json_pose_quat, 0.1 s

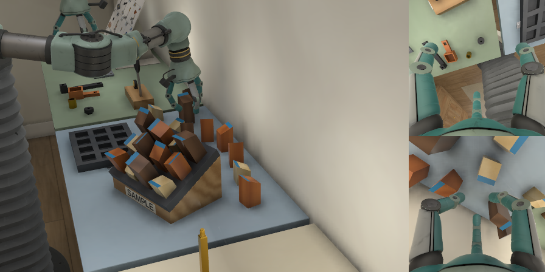R 652 -315 89, 14 0 -99, 5 100 1, 51, tips 0 -34 147, 29 17 146, -29 17 146. L 447 34 241, 0 0 -100, 0 -100 0, 142, tips 0 82 147, 71 -41 147, -71 -41 147. Base. Camera 5 -1627 681, 42 80 -43, 87 -48 -5
{"right": {"position": [0.652, -0.315, 0.089], "rotation": [0.072, 0.024, 0.997, 0.003], "gripper": 0.051, "thumb": [0.000, -0.034, 0.147], "index": [0.029, 0.017, 0.146], "middle": [-0.029, 0.017, 0.146]}, "left": {"position": [0.447, 0.034, 0.241], "rotation": [0.001, -1.000, 0.000, 0.001], "gripper": 0.142, "thumb": [0.000, 0.082, 0.147], "index": [0.071, -0.041, 0.147], "middle": [-0.071, -0.041, 0.147]}, "base": [0.000, 0.000, 0.000]}

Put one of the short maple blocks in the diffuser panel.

{"right": {"position": [0.600, -0.318, 0.090], "rotation": [0.002, 0.176, 0.984, 0.002], "thumb": [0.000, -0.034, 0.146]}, "left": {"rotation": [0.000, -1.000, 0.000, 0.000]}}
